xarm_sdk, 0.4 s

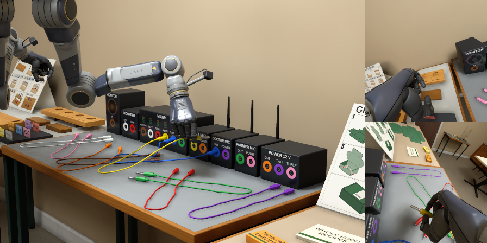R 413 -429 107, 26 -1 -97, -59 -80 -15, 0, tips 17 35 106, 19 57 108, 7 45 63, -10 43 56, -22 42 51. L 356 420 213, 21 -13 -97, -92 -36 -15, 12, tips 17 -28 106, 17 -66 108, 6 -43 74, -10 -40 66, -21 -39 60. Base. Camera -678 -1670 504, 63 75 -20, 76 -64 0
right.set_servo_cartesian([413.4, -428.6, 107.2, -171.3, -12.5, -38.4])
right.set_gripper_position(4)
right.move_thumb(17.4, 35.2, 105.7)
right.move_index(18.6, 56.5, 107.9)
right.move_middle(6.8, 44.6, 62.6)
right.move_ring(-10.1, 42.5, 55.9)
right.move_little(-22.0, 42.3, 51.0)
left.set_servo_cartesian([356.3, 419.8, 212.7, -171.4, -11.4, -70.3])
left.set_gripper_position(104)
left.move_thumb(17.4, -28.1, 106.5)
left.move_index(17.5, -66.3, 107.8)
left.move_middle(6.2, -43.2, 74.2)
left.move_ring(-9.9, -40.1, 66.0)
left.move_little(-21.5, -39.2, 59.6)
base.move(0.0, 0.0, 0.0)

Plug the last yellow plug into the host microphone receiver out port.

right.set_servo_cartesian([422.6, -341.2, 90.0, -166.3, -12.1, -21.3])
right.set_gripper_position(0)
right.move_thumb(21.5, 58.9, 89.9)
right.move_index(24.1, 33.5, 90.6)
right.move_middle(6.8, 44.7, 62.6)
right.move_ring(-10.2, 42.8, 55.8)
right.move_little(-21.4, 41.8, 51.2)
left.set_servo_cartesian([356.3, 420.1, 212.6, -171.4, -11.5, -70.4])
left.move_thumb(17.5, -27.9, 106.6)
left.move_index(17.4, -66.4, 107.8)
left.move_middle(6.2, -43.3, 74.9)
left.move_ring(-9.9, -40.0, 65.4)
left.move_little(-21.1, -38.7, 59.0)
base.move(0.1, 0.0, 0.0)
